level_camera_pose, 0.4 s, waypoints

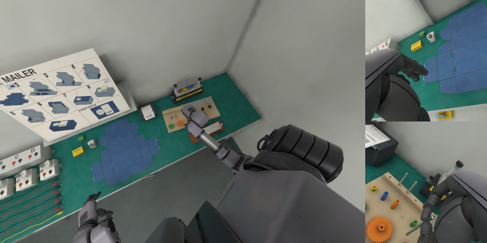R 24 786 347, -4 100 7, -49 -8 87, 0, tips 15 36 108, 21 51 109, 5 44 63, -12 42 56, -28 39 52. L -397 723 -166, 0 100 0, 74 0 -67, 96, tips 15 12 123, 26 -105 124, 5 -106 125, -16 -106 122, -40 -102 103. Base. Camera 1727, 0 93 36, 100 0 0
R506696337496600507451492587000t500500500i500500500m500500500r500500500l500500500 L401681209500600500574500433096t500500500i500500500m500500500r500500500l500500500 B500500500

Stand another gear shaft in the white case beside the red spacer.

R540693318496600506457492590000t501505498i500495497l500499501
